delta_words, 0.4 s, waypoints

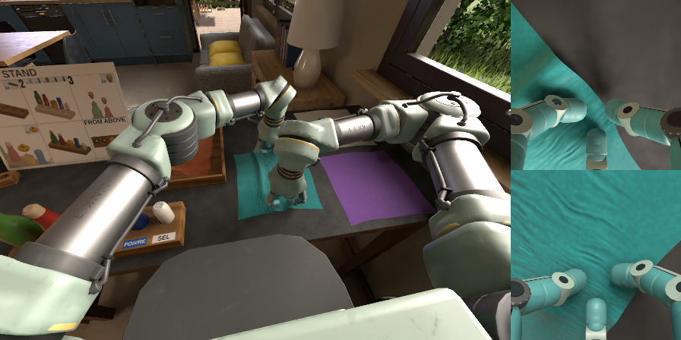R 75 457 296, -1 99 13, 10 14 -99, 23, tips 0 -17 145, 21 10 145, -15 9 144. L 49 456 508, -2 97 24, -10 -24 97, 19, tips 0 17 145, 15 -9 145, -16 -9 145. Base. Head -10 48. Camera 471, 0 75 67, 100 0 0

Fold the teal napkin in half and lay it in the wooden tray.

R left 2 down 2 tipaway 0 close 1t500497502i499502502m497501503 L left 1 tipaway 0 open 7t500504501i503498502m498498502 B500500500 E500500
